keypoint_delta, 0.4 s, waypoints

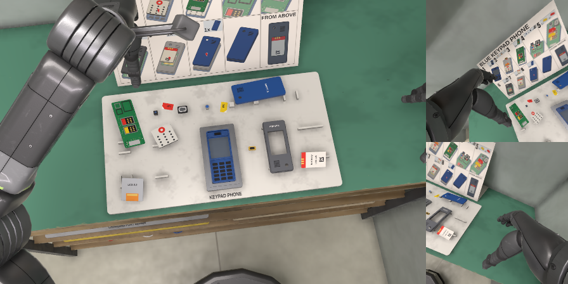R 378 744 263, -32 95 -5, -11 1 99, 96, tips 15 -12 123, 21 106 124, 4 106 125, -13 107 122, -28 104 102. L -130 592 345, 0 100 0, 13 0 -99, 96, tips 15 12 123, 21 -106 124, 4 -106 125, -13 -107 122, -28 -104 102. Base. Camera 892, 0 95 30, 100 1 0

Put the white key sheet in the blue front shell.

R324514524617514523536512498t500500500 L500500499500500501500501501 B500500500
